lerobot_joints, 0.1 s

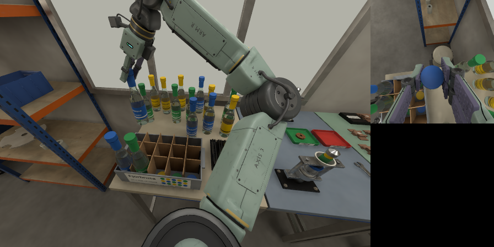R joints 35 112 -55 92 -57 86 -8, 652 256 343, 9 57 -82, 99 -14 1, 30. Torso joints 611. Base. Head 6 42. Camera 239 9 507, 74 8 -67, 11 -99 0
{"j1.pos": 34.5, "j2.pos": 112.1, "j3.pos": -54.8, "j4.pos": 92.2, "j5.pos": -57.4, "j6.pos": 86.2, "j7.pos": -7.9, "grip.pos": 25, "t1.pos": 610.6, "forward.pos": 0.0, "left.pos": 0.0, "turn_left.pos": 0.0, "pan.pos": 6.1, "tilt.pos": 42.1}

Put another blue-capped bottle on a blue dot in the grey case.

{"j1.pos": 39.6, "j2.pos": 110.7, "j3.pos": -49.6, "j4.pos": 99.8, "j5.pos": -53.4, "j6.pos": 87.5, "j7.pos": -5.9, "grip.pos": 0, "t1.pos": 610.7, "forward.pos": -0.2, "left.pos": 0.2, "turn_left.pos": 0.0, "pan.pos": 6.0, "tilt.pos": 42.0}
